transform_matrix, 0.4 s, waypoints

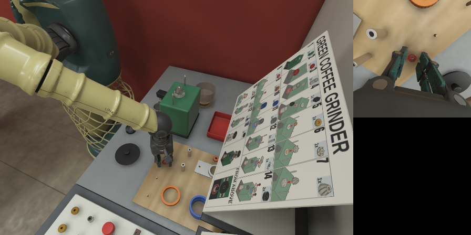R 676 -388 799, 0 0 -100, -90 -44 0, 32. Camera 879 -715 1491, -26 61 -75, 93 37 -2
matrix: 0.436 -0.900 0.002 0.676 -0.900 -0.436 0.002 -0.388 -0.001 -0.003 -1.000 0.799; gripper: 0.032

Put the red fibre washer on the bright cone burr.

matrix: 0.437 -0.900 0.003 0.676 -0.900 -0.437 0.002 -0.388 0.000 -0.004 -1.000 0.792
